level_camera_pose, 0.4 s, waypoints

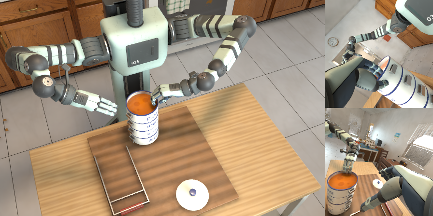R -190 891 706, 39 85 36, 87 -21 -45, 81, tips 13 -10 103, 18 89 104, 3 90 105, -11 90 102. L -9 1018 829, -50 86 -6, 86 50 7, 18, tips 13 -24 105, 17 -55 105, 3 -55 105, -11 -56 102. Base. Camera 1239, 1 79 61, 100 -1 0
R452723427539585536587479455081t500500500i500500500m500500500r500500500 L498754457450586494586550507018t500500500i500500500m500500500r500500500 B500500500

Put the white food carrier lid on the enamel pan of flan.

L500747451449586492583551523046t500515499i500485500m500485500r501486500
